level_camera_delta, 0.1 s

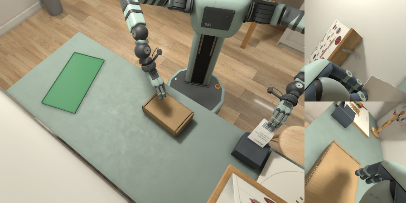R 5 874 552, 2 100 -3, 53 -4 -85, 81, tips 13 -14 101, 18 89 104, 3 93 103, -10 94 100. L 479 863 362, -48 61 -63, 37 79 48, 0, tips 14 -34 104, 18 -43 105, 4 -43 105, -11 -40 101. Base. Camera 1878, -2 88 48, 100 3 0

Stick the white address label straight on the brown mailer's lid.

R473499505500517500498t500509503i500491501m500492502r500491502 L458500513500501500501t500491496i499506497m500503498r500500500 B500500500
